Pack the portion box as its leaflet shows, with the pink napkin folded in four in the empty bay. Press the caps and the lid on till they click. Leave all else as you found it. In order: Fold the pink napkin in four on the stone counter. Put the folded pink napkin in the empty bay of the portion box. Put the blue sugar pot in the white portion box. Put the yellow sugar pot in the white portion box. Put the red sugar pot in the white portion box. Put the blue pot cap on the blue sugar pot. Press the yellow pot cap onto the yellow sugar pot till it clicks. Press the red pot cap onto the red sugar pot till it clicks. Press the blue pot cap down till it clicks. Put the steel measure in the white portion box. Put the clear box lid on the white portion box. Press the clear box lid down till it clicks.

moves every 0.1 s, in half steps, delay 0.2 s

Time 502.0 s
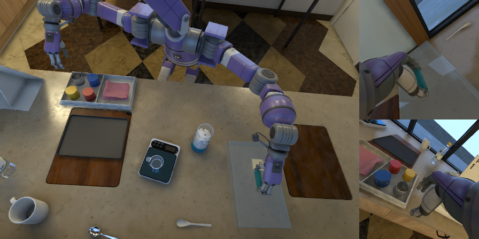C560 R373685435501600500491500400062t515508625i524585626m506585625r490540565e397667522 L595689299500600500504500600064t516493625i523415626m506413625r490459562e605658394

R462494532502504504500 L528490618500510502500
R480498516 L528494620502512502500r500499497
L526494616502512500500
R500500502500500500500 L524494616502510500500
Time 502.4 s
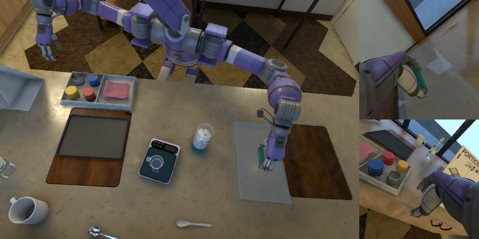C560 R363683444500600500488500401062t515508625i524585626m506585625r490540566e398667524 L602685324500600499512501599064t515493624i524415626m506413625r490459558e625661416

R500500500 L520494618502512502500m501507499r500499499
L512492614502518502500
L506492604502526500500
L498494588502538500500e512524562
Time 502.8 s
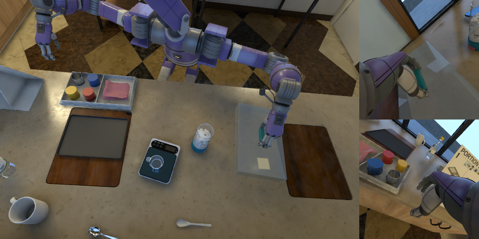C560 R363683445500600500488500401062t515508625i524585626m506585625r490540566e398667525 L606684345500600499519501598065t515494624i524414626m506413625r490458556e632665431

L494496576502548502500e504524546
L490494568502554502500e504520534
L488494566500556502500e502514528
L484496566500556500500
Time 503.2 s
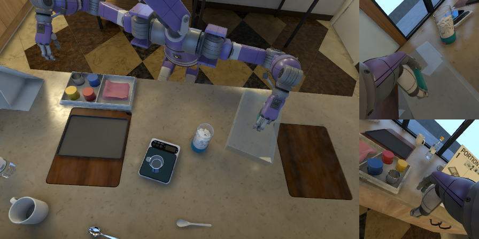C560 R363683444500600500488500401062t515508625i524585626m506585625r490540566e398668524 L605684363500600500545500590065t515494624i524414626m506413625r490457556e635670445

L482496566502556500500
L478494562502556500500
L474494558502556502500
L470494552500556502500
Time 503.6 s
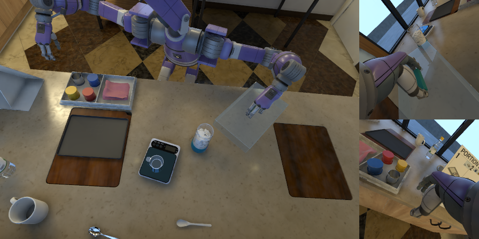C560 R363683444500600500488500401062t515508625i524585626m506585625r490540566e398667525 L602683376500600500575500566065t515494624i524414626m506413625r490457556e635673450

L464494546500554500500
L450492546500546500500e502484498
L432492544502538500500e504482500
L410490538502528500500t502486500e500484484
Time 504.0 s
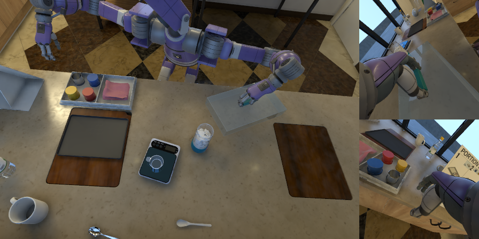C560 R363683444500600500488500401062t515508625i524585626m506585625r490540566e398667525 L594682388500600499595500530065t514494624i524414626m506413625r490457556e635672451

L392488526502518502500e498486464
L384488512500512502500e494482446
L382488504500510502500
L380488500500510502500
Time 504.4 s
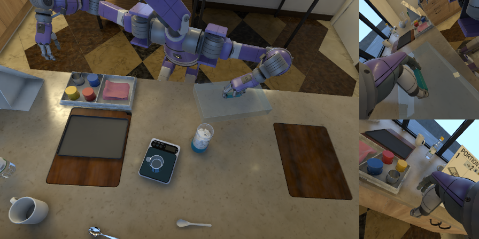C560 R363683444500600500488500401062t515508625i524585626m506585625r490540566e398667525 L577680394500600500599500516065t516494625i524414626m506413625r490457556e635670448

L380488498500510502500
L378490498500510500500
L380488500500510502500
L380488500500510502500e442460398
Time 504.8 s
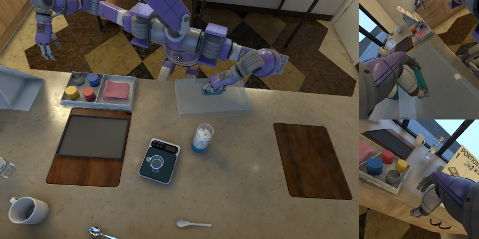C560 R363683444500600500488500401062t515508625i524585626m506585625r490540566e398667524 L552678394501600500600499509065t516494625i524414626m506413625r490457556e632664432

L380488500500510502500t499486499i498507500
L382490502500508502500
L378492506500508502500
L378492508e404460418
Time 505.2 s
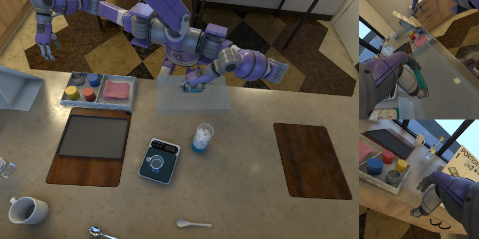C560 R363683444500600500488500401062t515508625i524585626m506585625r490540566e398667524 L525676394501600500600499500065t515494624i523414626m506413625r490457556e617654406

L380494510e404458432
L378494514e398458440
L378496516498500502500e390462448
L380498516e386466458
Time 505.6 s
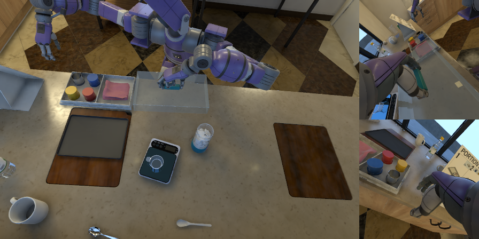C560 R363683444500600500488500401062t515508625i524585626m506585625r490540566e398667524 L504675396501600501600499498065t515494624i523414626m506413625r490457556e602648393

L382498516e386470468
L378496518500500502500e382472476
L380496518e382476486
L380498518e382478496
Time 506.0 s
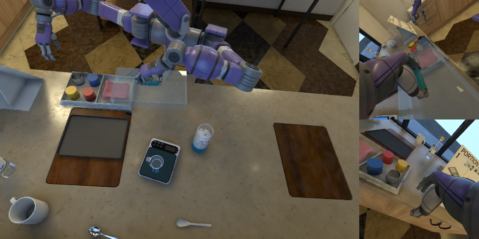C560 R363683444500600500488500401062t515508625i524585626m506585625r490540566e398667524 L477675401501600500600499497065t515494624i523414626m506413625r490457556e572640383

L380498516498500502500e380484504
L380498516e384488512
L382496516e388492520
L380498516e386498528
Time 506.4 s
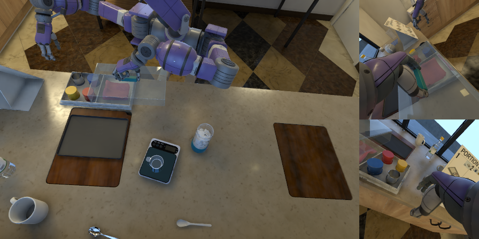C560 R363683444500600500488500401062t515508625i524585626m506585625r490540566e398667524 L455675404501600500600499497065t515494624i523414626m506413625r490457556e554637383

L380500516e388496538
L390508514e400498542
L404510510498500502500e412504542
L428512506e436510532
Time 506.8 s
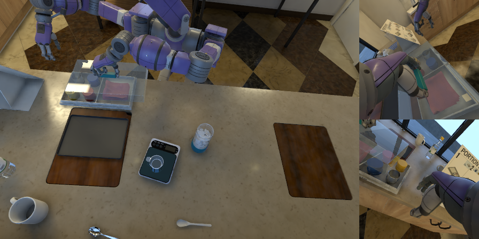C560 R363683444500600500488500401062t515508625i524585626m506585625r490540566e398667524 L432675408501600501600499497065t515494624i523414626m506413625r490457556e530636389

L452510502e458510522
L476504498e478504512
hold
hold
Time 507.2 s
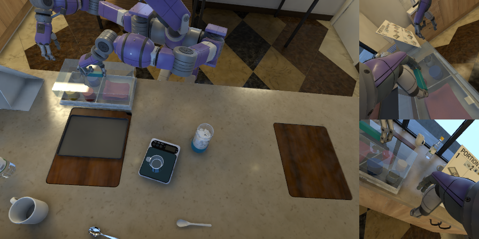C560 R363683444500600500488500401062t515508625i524585626m506585625r490540566e398667525 L418678410501600500600499496065t515494624i523414626m506413625r490457556e516638396

hold
hold
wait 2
L498520502502502500500
L496540506
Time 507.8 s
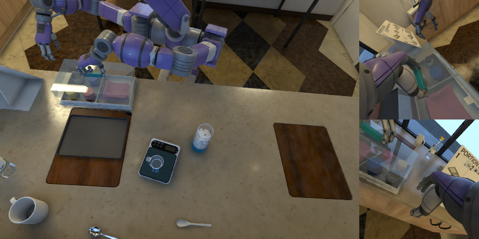C560 R363683444500600500488500401062t515508625i524585626m506585625r490540566e398667524 L418678410500600500600500497065t515494624i523414626m506413625r490457556e515638396

L496546506502502500500
L498534502
L502530500
L502524500t501486500m501507499
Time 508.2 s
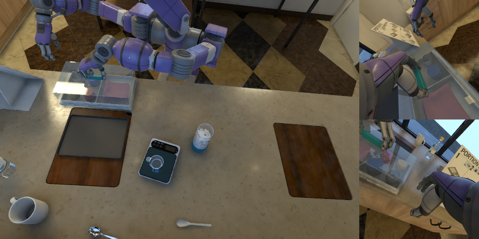C560 R363683444500600500488500401062t515508625i524585626m506585625r490540566e398667524 L417684411500600501600500496065t515494624i523414626m506413625r490457556e515641395

L500514500
hold
hold
hold
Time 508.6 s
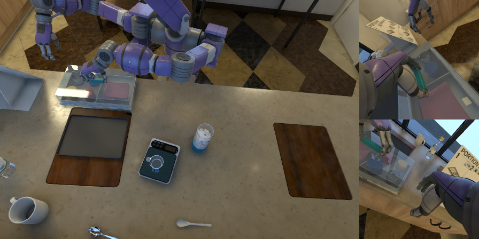C560 R363683444500600500488500401062t515508625i524585626m506585625r490540566e398667524 L417689411500600501600500495065t515494624i523414626m507413625r490457556e515644394

L500500500t501493500i499503500m500503500
Lt500501500i500501500m500501500
Li500499500m500499500
Lt500501500i500498500m500498500
Lt500501500i500497500m500497500
Lt500502500i500497500m500497500
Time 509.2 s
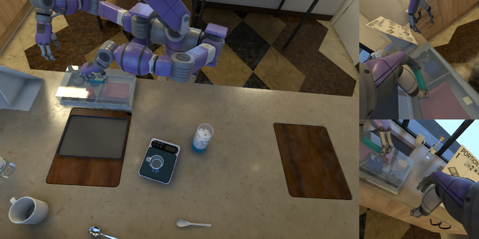C560 R363683444500600500488500401062t515508625i524585626m506585625r490540566e398667524 L417689411500600501600500495068t514496624i523413626m506413625r490457556e515644394

Lt500504500i500496500m500495500r500501504
Li500496500r500501505
Lt501501500r500501505
Lr500501505
L500506500r500501505
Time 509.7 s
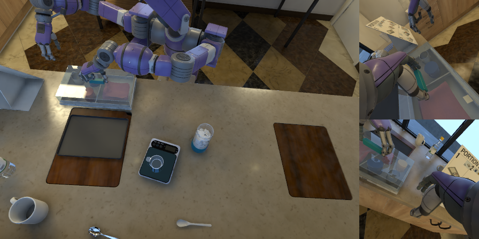C560 R363683444500600500488500401062t515508625i524585626m506585625r490540566e398667524 L417689411500600501600500495077t514500624i523408626m507407625r490458560e515644394

L500516500e502498500
L500524500e502504498
L502528500e502510496
L502532500e500514496
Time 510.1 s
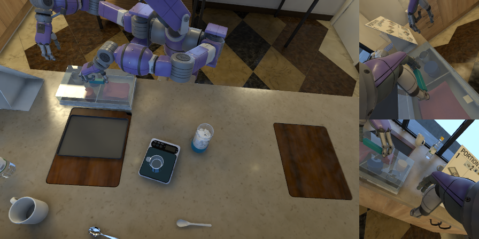C560 R363683444500600500488500401062t515508625i524585626m506585625r490540566e398667524 L417690411500600501600501495078t515500624i523407626m506407625r490460565e515644394

hold
hold
L502530500
Lm500499502
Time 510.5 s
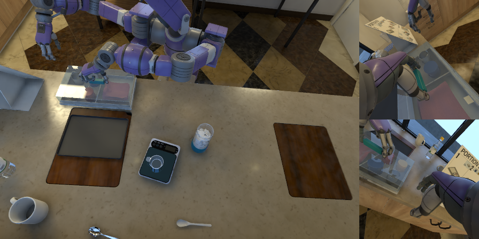C560 R363683445500600500488500401062t515508625i524585626m506585625r490540566e398668524 L417691411499600501600501496078t515500624i523407626m506407624r490460566e515644394

L502516500t501505501i500494500m500493502
L502488498t501506500m500492501
L508456498t501507499m500491501
L518422498t500502499i500500499m500495500e518462504
L540418500t500499500i500501500m500501500e536456496
L560436500e556462484
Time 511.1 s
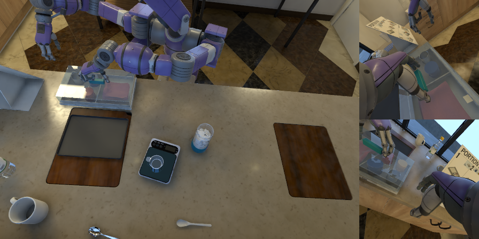C560 R363683444500600500488500401062t515508625i524585626m506585625r490540566e398668524 L418687411500600501600500495090t515505625i523401626m506400626r490460566e515642394

L564464498e558474480
L552478496m500501500
L534486498
hold
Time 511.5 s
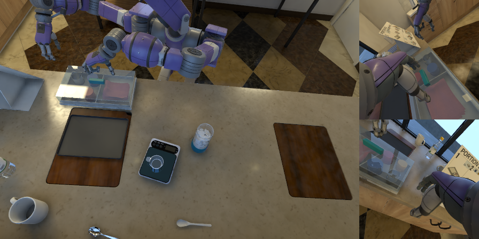C560 R363683444500600500488500401062t515508625i524585626m506585625r490540566e398667524 L428674410500600501600500495089t515505624i523402626m506401626r490460566e525635392

hold
hold
L500500500
hold
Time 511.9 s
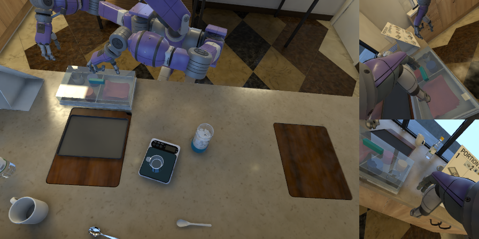C560 R363683444500600500488500401062t515508625i524585626m506585625r490540566e398667524 L432672410500600501600500495088t515505624i523402626m506401626r490460566e529634390

hold
hold
hold
hold
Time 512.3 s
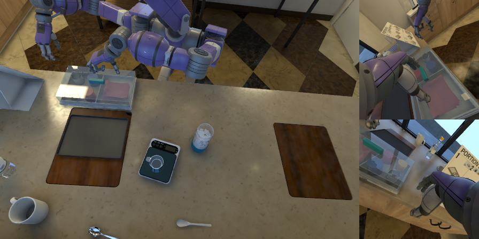C560 R363683444500600500488500401062t515508625i524585626m506585625r490540566e398667524 L433672410500600501600500495088t515505624i523402626m506401626r490460566e529634390

hold
hold
hold
hold
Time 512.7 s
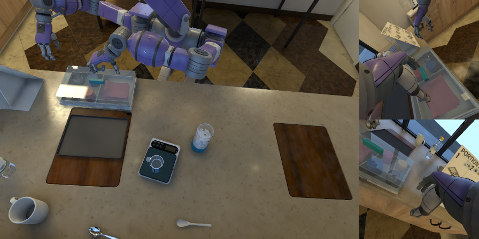C560 R363683444500600500488500401062t515508625i524585626m506585625r490540566e398667524 L433672410500600501600500495088t515505624i523402626m506401626r490460566e529634390

done
